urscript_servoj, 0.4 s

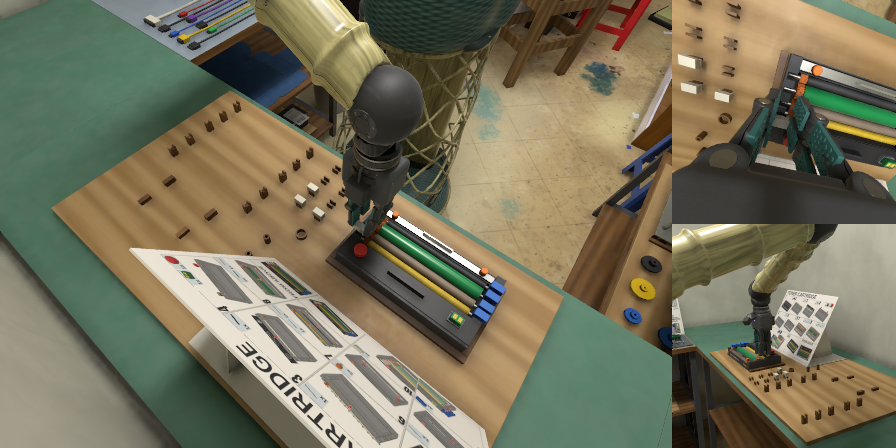R joints 109 6 62 95 -71 -64 -92, 679 177 88, 0 0 -100, 15 99 0, 21. Torso joints 618. Camera 986 290 585, -45 -26 -85, -51 86 1
servoj([1.9020, 0.1115, 1.0843, 1.6610, -1.2468, -1.1145, -1.6018])
rq_move(208)
set_torso([0.618])

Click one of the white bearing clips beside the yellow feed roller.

servoj([1.8990, 0.1115, 1.0797, 1.6607, -1.2497, -1.1098, -1.6020])
rq_move(255)
